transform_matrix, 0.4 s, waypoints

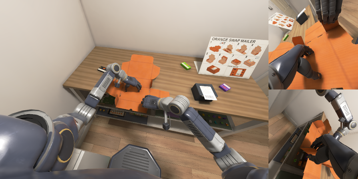R 404 -19 55, 38 0 -93, 7 100 3, 24, tips 15 27 124, 21 66 126, 4 66 126, -13 67 122, -28 69 109. L 537 117 16, 1 -1 -100, -21 98 -1, 83, tips 15 2 124, 21 -94 126, 5 -97 125, -12 -97 121, -27 -96 107. Base. Head 12 53. Camera 103 15 616, 59 12 -80, 20 -98 0
right matrix: -0.924 0.067 0.376 0.404 0.071 0.997 -0.001 -0.019 -0.375 0.026 -0.927 0.055; gripper: 0.024; thumb: 0.015 0.027 0.124; index: 0.021 0.066 0.126; middle: 0.004 0.066 0.126; ring: -0.013 0.067 0.122; little: -0.028 0.069 0.109
left matrix: -0.977 -0.211 0.008 0.537 -0.211 0.977 -0.007 0.117 -0.006 -0.009 -1.000 0.016; gripper: 0.083; thumb: 0.015 0.002 0.124; index: 0.021 -0.094 0.126; middle: 0.005 -0.097 0.125; ring: -0.012 -0.097 0.121; little: -0.027 -0.096 0.107
base: 0.000 0.000 0.000
head: 0.202 0.921

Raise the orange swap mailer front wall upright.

right matrix: -0.925 0.067 0.374 0.405 0.072 0.997 -0.001 -0.019 -0.373 0.026 -0.927 0.055; gripper: 0.012; thumb: 0.015 0.032 0.124; index: 0.021 0.059 0.126; middle: 0.004 0.059 0.126; ring: -0.013 0.060 0.122; little: -0.028 0.063 0.109
left matrix: -0.976 -0.217 -0.004 0.535 -0.217 0.976 0.007 0.118 0.002 0.008 -1.000 0.005; gripper: 0.082; thumb: 0.015 0.001 0.125; middle: 0.004 -0.096 0.126; little: -0.027 -0.097 0.106
